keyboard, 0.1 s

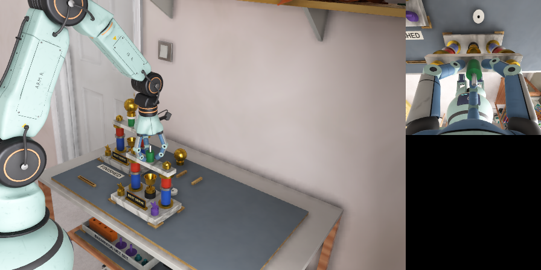R -146 552 1045, 2 100 2, 37 1 -93, 36, tips 0 -26 146, 23 13 146, -22 13 146. Base. Camera 754, 3 41 91, 100 -6 0

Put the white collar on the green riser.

> r10 z4 thumb 0 -3 0 index 2 2 0 middle -3 1 0
